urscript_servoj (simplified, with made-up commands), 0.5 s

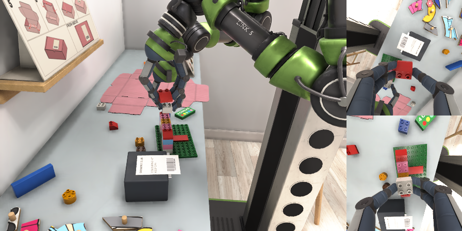R joints -49 -23 120 -26 -66 -137, 305 -32 893, 0 0 -100, -98 -18 0, 25, tips 0 -21 144, 12 22 146, -12 22 146. L joints -37 -26 143 -35 -94 -129, 300 134 1014, 0 0 -100, 91 41 0, 28, tips 0 23 145, 12 -23 147, -12 -23 146. Torso joints 729. Base. Camera 254 698 1281, 3 -86 -50, -100 -6 3
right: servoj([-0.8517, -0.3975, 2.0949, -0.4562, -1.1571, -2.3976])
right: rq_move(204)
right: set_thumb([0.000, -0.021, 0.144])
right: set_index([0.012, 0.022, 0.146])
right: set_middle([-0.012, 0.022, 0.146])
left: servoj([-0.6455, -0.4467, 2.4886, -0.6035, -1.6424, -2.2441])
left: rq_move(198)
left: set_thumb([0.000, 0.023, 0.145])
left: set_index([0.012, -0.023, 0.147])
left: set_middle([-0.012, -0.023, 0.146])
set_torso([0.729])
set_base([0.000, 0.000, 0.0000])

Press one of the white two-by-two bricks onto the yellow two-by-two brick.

right: servoj([-0.8483, -0.3905, 2.0711, -0.4541, -1.1471, -2.3955])
right: rq_move(233)
right: set_thumb([0.000, 0.004, 0.133])
right: set_index([0.012, -0.001, 0.138])
right: set_middle([-0.012, 0.000, 0.138])
left: rq_move(229)
left: set_thumb([0.000, 0.018, 0.144])
left: set_index([0.012, -0.019, 0.146])
left: set_middle([-0.012, -0.019, 0.145])
set_base([0.000, 0.000, 0.0001])
